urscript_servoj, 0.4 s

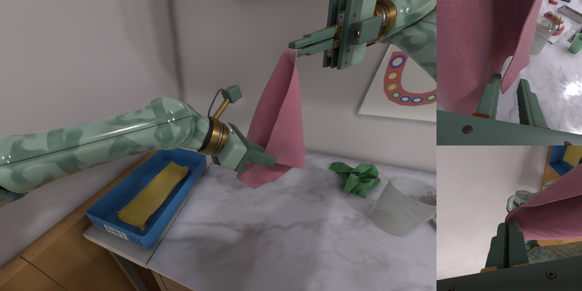R joints 139 79 -84 92 -49 92 -163, 471 -309 419, 21 94 -26, -6 -25 -97, 3. L joints 115 0 -86 87 127 -40 -12, 442 -253 219, -15 -87 -47, -98 18 -1, 23. Torso joints 171. Base. Head -25 32. Camera 227 -38 424, 77 -36 -53, -42 -91 0
servoj([2.4180, 1.3722, -1.4635, 1.6030, -0.8477, 1.6051, -2.8466]) # right
rq_move(249) # right
servoj([2.0012, 0.0029, -1.5007, 1.5246, 2.2216, -0.7001, -0.2124]) # left
rq_move(202) # left
set_torso([0.171])
set_base([0.000, 0.000, 0.0000])
set_head([-0.4368, 0.5584])

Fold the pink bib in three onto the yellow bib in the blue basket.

servoj([2.4179, 1.3722, -1.4634, 1.6030, -0.8474, 1.6049, -2.8476]) # right
rq_move(246) # right
servoj([2.0000, 0.0020, -1.4998, 1.5220, 2.2235, -0.7026, -0.2132]) # left
rq_move(220) # left
set_base([0.000, 0.000, 0.0001])
